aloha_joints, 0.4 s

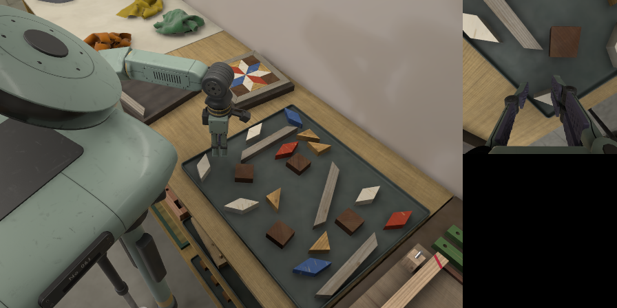R joints -66 111 66 136 59 91 -14, 514 -46 85, 0 0 -100, -87 -49 0, 40. Torso joints 611. Base. Camera -64 -473 882, 54 36 -76, 55 -83 -1
[-1.158, 1.929, 1.150, 2.379, 1.025, 1.585, -0.247, 0.33, 0.611, 0.000, 0.000, 0.000]

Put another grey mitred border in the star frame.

[-0.777, 1.922, 1.186, 2.321, 1.053, 1.593, -0.737, 0.33, 0.611, 0.000, 0.000, 0.000]
